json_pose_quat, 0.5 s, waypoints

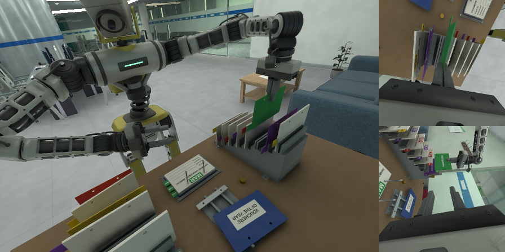R 370 -40 233, 52 85 4, -16 6 99, 39. L 515 297 292, -4 -1 -100, -100 -2 4, 1. Base. Camera 795 -216 544, -71 45 -54, 59 80 -11
{"right": {"position": [0.370, -0.040, 0.233], "rotation": [0.253, 0.132, 0.682, 0.674], "gripper": 0.039}, "left": {"position": [0.515, 0.297, 0.292], "rotation": [0.019, 0.715, -0.699, -0.012], "gripper": 0.001}, "base": [0.000, 0.000, 0.000]}

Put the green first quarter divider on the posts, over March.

{"right": {"position": [0.324, 0.032, 0.233], "rotation": [0.363, -0.004, 0.571, 0.736], "gripper": 0.042}, "left": {"position": [0.447, 0.150, 0.329], "rotation": [0.209, 0.731, -0.631, -0.153], "gripper": 0.000}}
